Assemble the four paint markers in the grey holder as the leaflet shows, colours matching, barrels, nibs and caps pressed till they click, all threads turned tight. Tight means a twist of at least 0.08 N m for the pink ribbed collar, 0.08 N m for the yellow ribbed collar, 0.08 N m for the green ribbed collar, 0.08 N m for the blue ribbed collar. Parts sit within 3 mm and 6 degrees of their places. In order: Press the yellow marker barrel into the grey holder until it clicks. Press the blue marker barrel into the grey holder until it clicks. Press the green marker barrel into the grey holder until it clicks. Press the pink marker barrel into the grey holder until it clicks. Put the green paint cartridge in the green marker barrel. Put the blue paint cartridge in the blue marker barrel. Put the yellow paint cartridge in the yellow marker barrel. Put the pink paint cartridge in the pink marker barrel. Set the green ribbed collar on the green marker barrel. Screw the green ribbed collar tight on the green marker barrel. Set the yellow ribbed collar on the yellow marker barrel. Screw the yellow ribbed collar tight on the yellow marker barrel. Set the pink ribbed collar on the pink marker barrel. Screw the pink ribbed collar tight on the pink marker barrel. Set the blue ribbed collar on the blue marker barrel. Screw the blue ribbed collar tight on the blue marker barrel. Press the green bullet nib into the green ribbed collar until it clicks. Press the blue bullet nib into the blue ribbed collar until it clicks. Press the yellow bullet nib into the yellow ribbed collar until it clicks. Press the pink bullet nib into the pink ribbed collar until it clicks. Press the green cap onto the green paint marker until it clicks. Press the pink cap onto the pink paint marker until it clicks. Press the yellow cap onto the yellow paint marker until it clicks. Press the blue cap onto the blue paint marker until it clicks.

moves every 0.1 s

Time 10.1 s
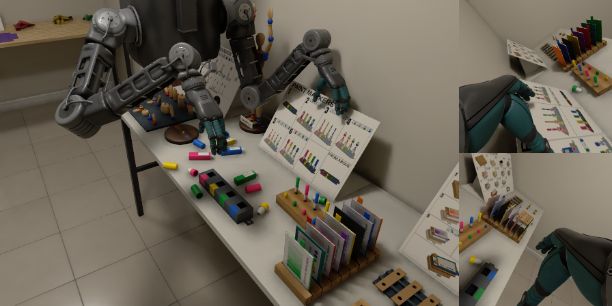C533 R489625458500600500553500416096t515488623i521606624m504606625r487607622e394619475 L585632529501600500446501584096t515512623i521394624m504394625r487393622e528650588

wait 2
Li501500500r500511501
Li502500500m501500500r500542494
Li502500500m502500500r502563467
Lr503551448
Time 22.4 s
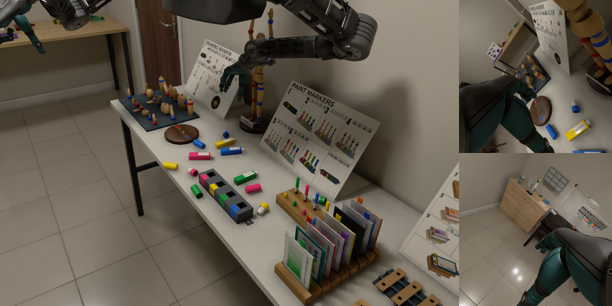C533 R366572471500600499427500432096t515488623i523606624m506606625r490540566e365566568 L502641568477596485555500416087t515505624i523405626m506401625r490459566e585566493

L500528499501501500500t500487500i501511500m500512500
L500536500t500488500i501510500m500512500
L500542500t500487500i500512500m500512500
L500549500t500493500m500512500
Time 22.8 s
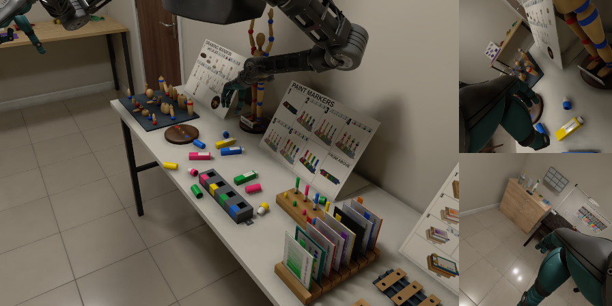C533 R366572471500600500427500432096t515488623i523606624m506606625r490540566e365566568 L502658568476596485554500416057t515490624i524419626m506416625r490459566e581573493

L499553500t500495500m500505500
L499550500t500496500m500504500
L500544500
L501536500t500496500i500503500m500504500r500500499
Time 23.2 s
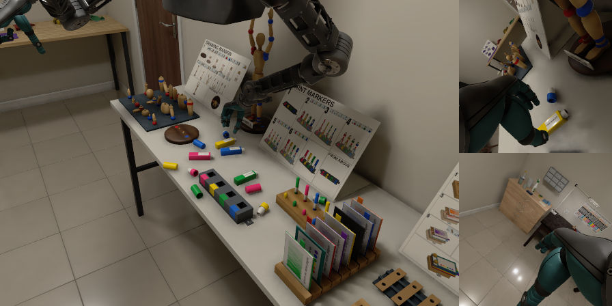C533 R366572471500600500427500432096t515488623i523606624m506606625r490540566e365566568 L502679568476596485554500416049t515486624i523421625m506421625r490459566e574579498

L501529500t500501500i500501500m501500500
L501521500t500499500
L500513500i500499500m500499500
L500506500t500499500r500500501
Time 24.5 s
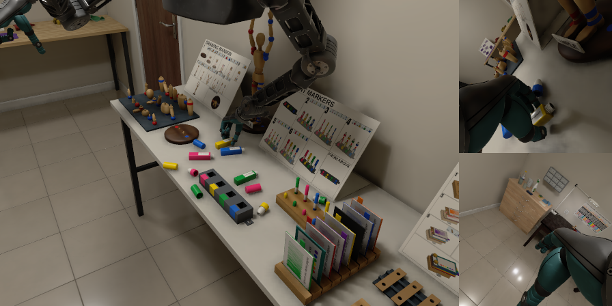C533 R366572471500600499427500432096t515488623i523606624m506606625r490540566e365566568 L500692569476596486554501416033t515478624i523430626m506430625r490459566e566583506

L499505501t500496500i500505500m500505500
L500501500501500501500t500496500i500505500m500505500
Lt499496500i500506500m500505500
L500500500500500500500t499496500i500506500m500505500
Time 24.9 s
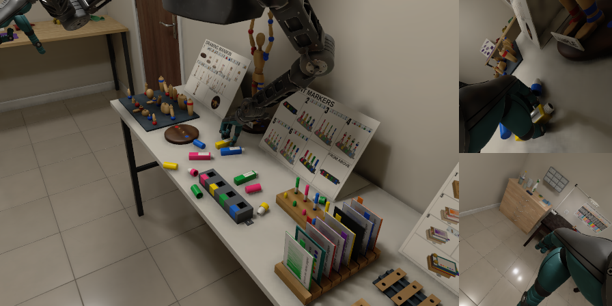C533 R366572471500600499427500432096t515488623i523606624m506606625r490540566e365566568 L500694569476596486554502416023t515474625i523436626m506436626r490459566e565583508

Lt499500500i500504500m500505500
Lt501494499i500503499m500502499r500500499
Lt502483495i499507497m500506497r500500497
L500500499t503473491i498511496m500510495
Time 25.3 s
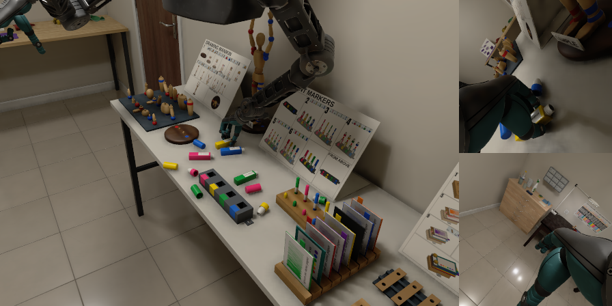C533 R366572471500600499427500432096t515488623i523606624m506606625r490540566e365566568 L500693569476596486554501416020t515473625i524439626m506438625r490459565e565583508

L500494500t503472490i498513495m499512494r500500497
L499488499t503472490i498514495m499513494r500500497
L499482497501500498500
L498478493503500495500t503473490r500500497
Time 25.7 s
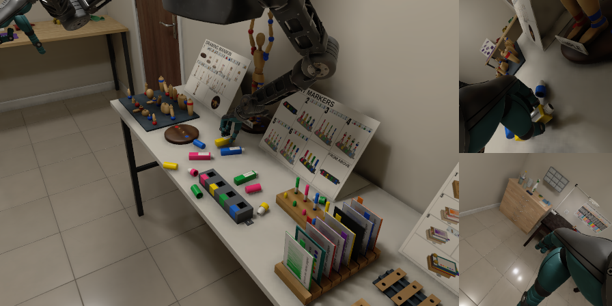C533 R366572471500600500427500432096t515488623i523606624m506606625r490540566e365566568 L500689569477596487554501416018t515472624i524439625m506438625r490459561e567584501

L497476484506500490500r500500497e493518441
L497477475509500486500e485519432
L496479464511500483500r500499497
L495479459513500481500
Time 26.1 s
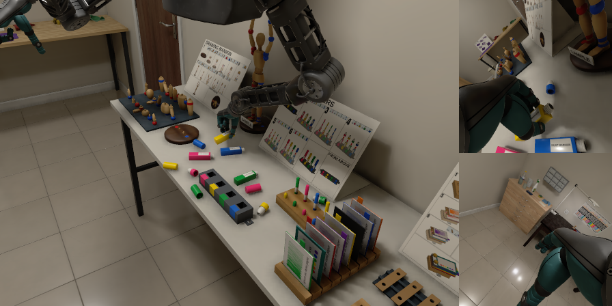C533 R366572471500600499427500432096t515488623i523606624m506606625r490540566e365566568 L499679559496600498554501416018t515472624i524439625m506438625r490459558e562590474

L493480454513500480500
L492482450513500480500r499499499
L492485449514500479500
L492487449514499479500
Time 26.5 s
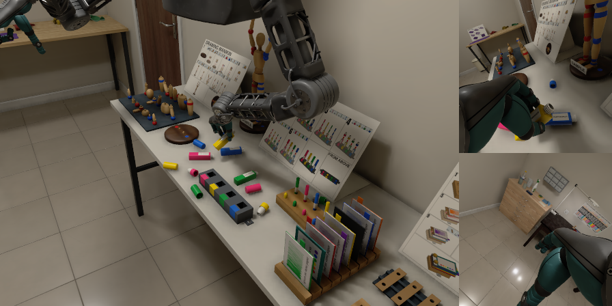C533 R366572471500600499427499432096t515488623i523606624m506606625r490540566e365566568 L498671539526595517554501416018t515471624i524439625m506438625r490458556e549589446

L491489448513499479500e478486461
L491491448513500479500e483488472
L490493447514500479500
L490494447514499479500
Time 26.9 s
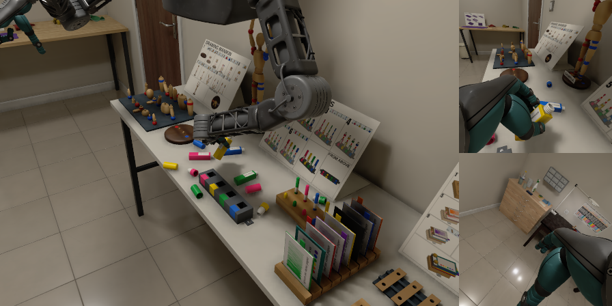C533 R366572471500600499427500432096t515488623i523606624m506606625r490540566e365566568 L496666517554577534553500415018t515472624i524439625m506438625r489458556e541583433

L491497448514499478500
L493500450514499478500
L493504456513500480500
L495507462512500482500
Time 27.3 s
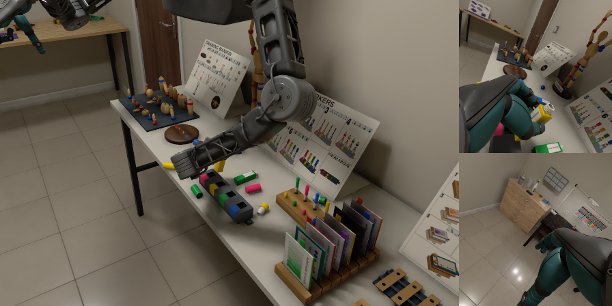C533 R366572471500600499427500432096t515488623i523606624m506606625r490540566e365566568 L493665495574548547554500416018t515472624i524439625m506438625r489458556e532584431

L496511472510500485500
L497515481508500488500
L499516491505501492500
L500513497501501496500
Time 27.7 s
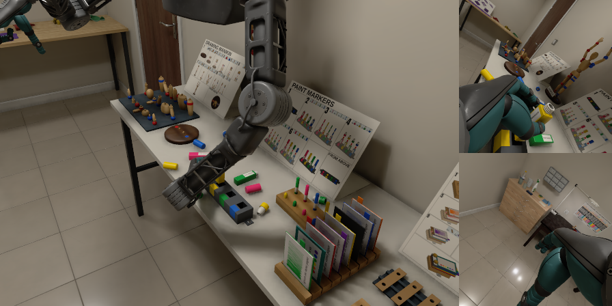C533 R366572471500600500427500432096t515488623i523606624m506606625r490540566e365566568 L492670486581528552554501416018t515472624i524439625m506438625r489458556e520590437

L501508499
hold
L500501500500500500500
hold
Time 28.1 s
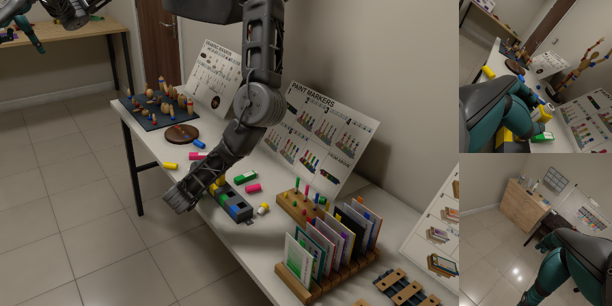C533 R366572471500600499427500432096t515488623i523606624m506606625r490540566e365566568 L492672486581527552554500416018t515472624i524439625m506438625r489458556e519591438

hold
L500500502
L500501503
L500501503
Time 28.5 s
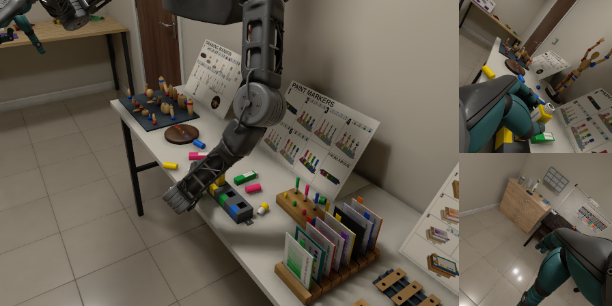C533 R366572471500600499427500432096t515488623i523606624m506606625r490540566e365566568 L492672487581527552554500416018t515472624i524439625m506438625r489458556e518591439

L500501503499501500500
L500502502
L500503500
L500504500
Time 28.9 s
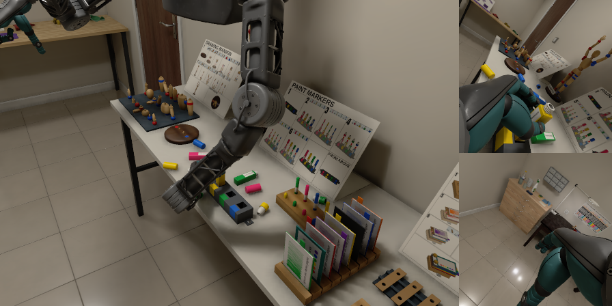C533 R366572471500600500427500432096t515488623i523606624m506606625r490540566e365566568 L492673488581527551553499415018t515472624i524439625m506438625r489458556e518592439

L500505500
hold
hold
hold
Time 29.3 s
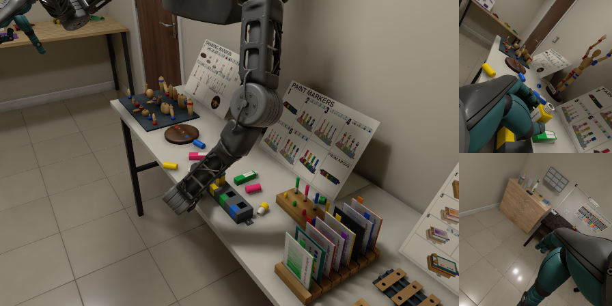C533 R366572471500600499427500432096t515488623i523606624m506606625r490540566e365566568 L492674488581527551553499415018t515472624i524439625m506438625r489458556e517592440

L500503500
L500507500501500501500
L500509500
L500509500
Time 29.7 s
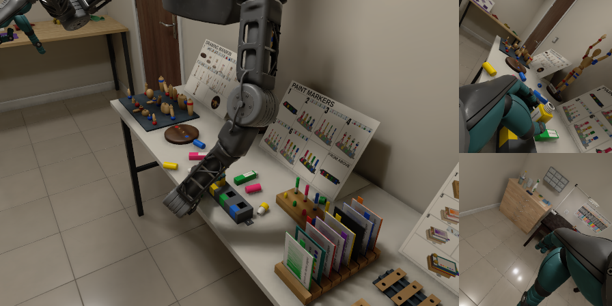C533 R366572471500600499427500432096t515488623i523606624m506606625r490540566e365566568 L492677488581527552553500416018t517471624i524438625m506438625r489458556e515593442

L501508499501500501500i497515494r500499500
L501507499
L501506498501500502500
L502506498
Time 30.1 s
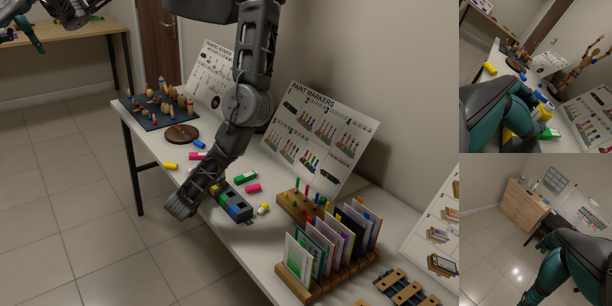C533 R366572471500600499427500432096t515488623i523606624m506606625r490540566e365566568 L492679487581527552554503416018t518471624i524438625m506438625r489457556e512595445

L502507499
L502508499
L500507500498500499500
L500507500
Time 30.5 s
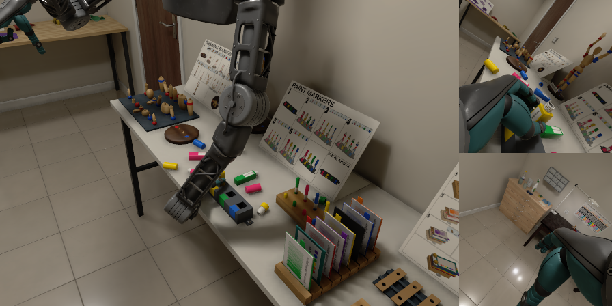C533 R366572471500600500427500432096t515488623i523606624m506606625r490540566e365566568 L492681487581527552554502416018t517471624i524438625m506438625r489457556e510595447

L500507500498500499500
L500506500
L501505499t500474491
L501505499499500501500
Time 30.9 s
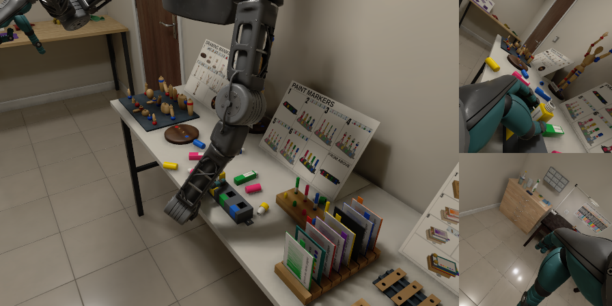C533 R366572471500600499427500432096t515488623i523606624m506606625r490540566e365566568 L492682487581527552554501416018t518471624i524438625m506438625r489457556e508596449

hold
Lt497474491
L501504500
hold
Lt497480493i498512496m499509496
L500502500500500500500t499493498i499504499m500503499
L500501500t500501500i500499500m500499500
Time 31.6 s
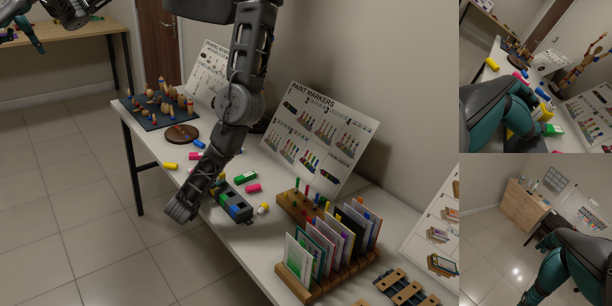C533 R366572471500600499427500432096t515488623i523606624m506606625r490540566e365566568 L492682487581527552553502415019t519472624i524437626m506438625r489457556e507596449

L500501501500500500500t500503500i500497500m500497500
L499500500t499504500i500495500m500495500
L495498497t497514500i500484500m500483500r500502504
L490496494t497513500i499486500m500486500r500501505
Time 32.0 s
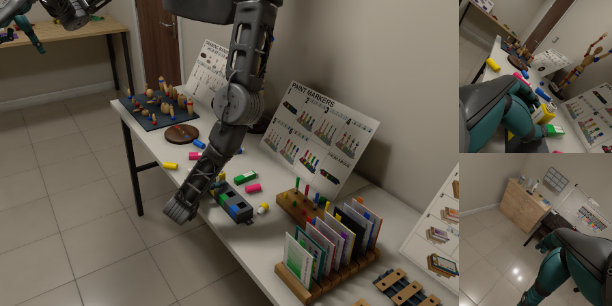C533 R366572471500600499427500432096t515488623i523606624m506606625r490540566e365566568 L491682486581527552553502415040t518481624i524426626m507426626r489458558e506596449

L485494491t497507500i499491500m500491500r500501505
L484492490499500501500r500501505
L485486493497501504500r501501504e509491479
L488480498495502507500r501501504
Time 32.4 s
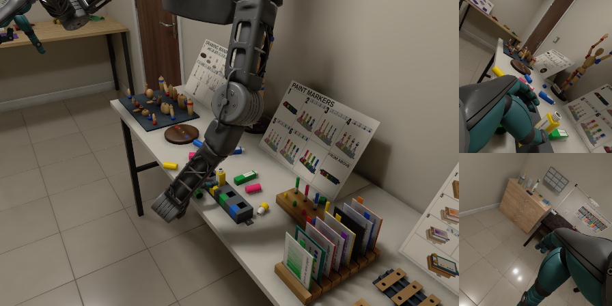C533 R366572471500600499427500432096t515488623i523606624m506606625r490540566e365566568 L484677483581532550552502415049t516485624i523421626m507421625r490459564e506594445

L494477506494503511500r500501502
L498477515492504514500
L503478525491504517500
L507480534490505519500
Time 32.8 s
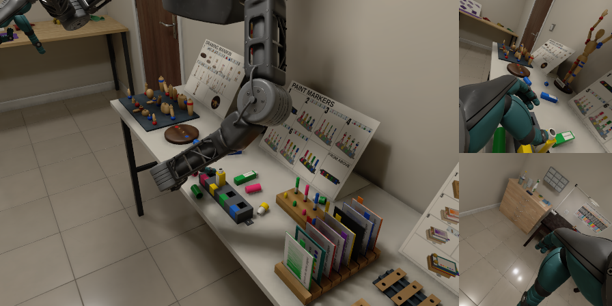C533 R366572471500600499427500432096t515488623i523606624m506606625r490540566e365566568 L483669489575552541547502412049t516485624i523421626m507421625r490460566e521587433

L513482541489505522500
L516485546489506524500e529488490
L519489548490506524500
L520492549490506524500
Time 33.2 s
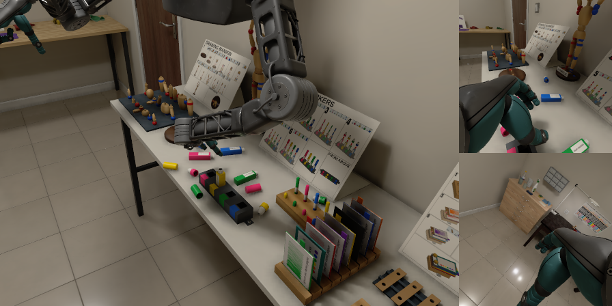C533 R366572471500600499427500432096t515488623i523606624m506606625r490540566e365566568 L490664510551583522538501407049t516485624i523421626m507421625r490460566e533582429

L522496550491505524500
L523500549492505524500
L523504548492506524500
L524508547492506524500
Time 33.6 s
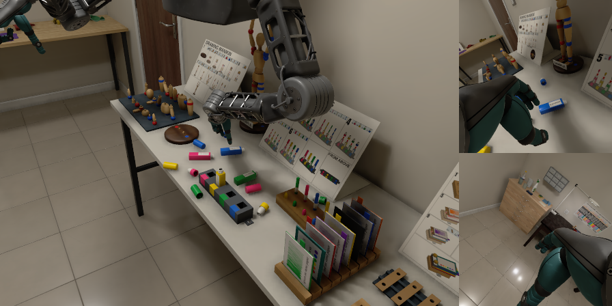C533 R366572471500600499427500432096t515488623i523606624m506606625r490540566e365566568 L499665531519598508529502404049t516485624i523421626m507421625r490460566e544585436

L523513546492505524500
L522518543493505523500
L519523537494505522500
L516527529495505519500
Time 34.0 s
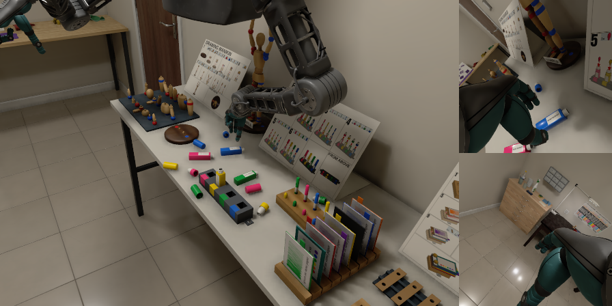C533 R366572471500600499427500432096t515488623i523606624m506606625r490540566e365566568 L507673548486599499522502402049t516485624i523421626m507421625r490460566e556588452

L512528520496504515500
L507527511497502510500
L504523505498502506500
L501517501
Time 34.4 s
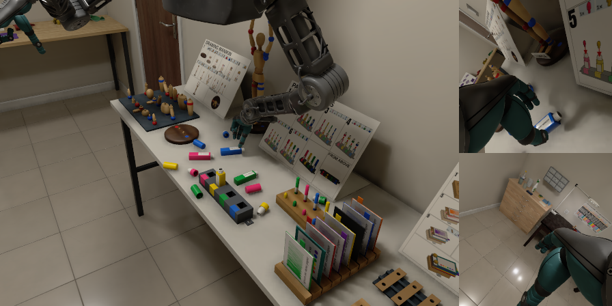C533 R366572471500600500427500432096t515488623i523606624m506606625r490540566e365566568 L510684553473596496518501402049t516485624i523421626m507421625r490460566e561589463

L500510499500500501500
hold
hold
hold
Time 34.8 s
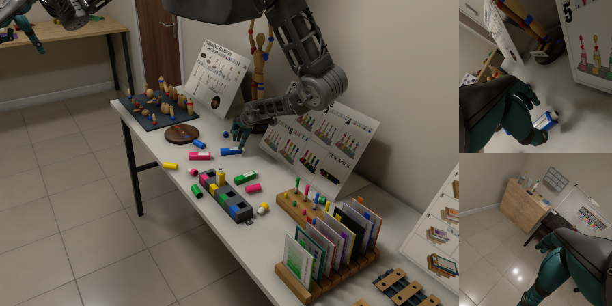C533 R366572471500600499427500432096t515488623i523606624m506606625r490540566e365566568 L510685553473596496518501402049t516485624i523421626m507421625r490460566e560590464

L500505500t499495500i500506500m500505500
L500509500
L499512500t500495500i500506500m500505500
L500513500t500496500i500506500m500505500
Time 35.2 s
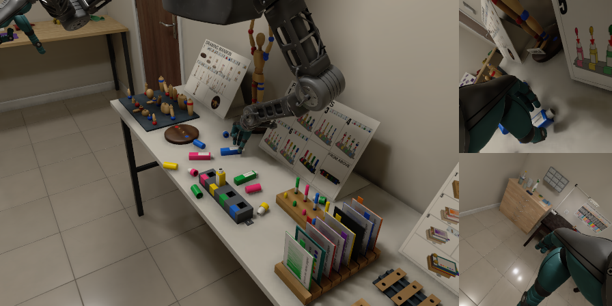C533 R366572471500600499427500432096t515488623i523606624m506606625r490540566e365566568 L510690553473596496518501402038t515480624i523428626m507427625r490460566e559591466

L500512500500501501500t500496500i500506500m500505500
L500510500t500496500i500506500m500505500
L500506500t500496500i500506500m500505500
Lt500496500i500506500m500505500
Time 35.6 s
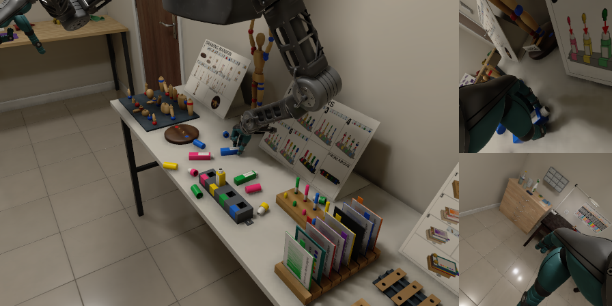C533 R366572471500600499427500432096t515488623i523606624m506606625r490540566e365566568 L510693553472596496517501402026t515475624i523436626m506433625r490460566e558592467

L500500500t500495500i500506500m500505500
Lt500495500i500507500m500506500
Lt500500499i500501499m500506500
Lt500497499i500504498m500501499
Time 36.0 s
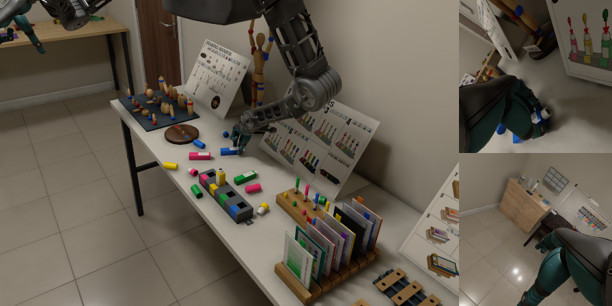C533 R366572471500600499427500432096t515488623i523606624m506606625r490540566e365566568 L510693553472596496518501402021t515475625i524439626m507439626r490460566e558592467

Lt501486497i499507498m499504498r500500499
L500499500t502475493i498511497m499507496r500500497
L500494501t503470490i497514495m499512495
L500487500500500499500i497515494m500512494r500500497
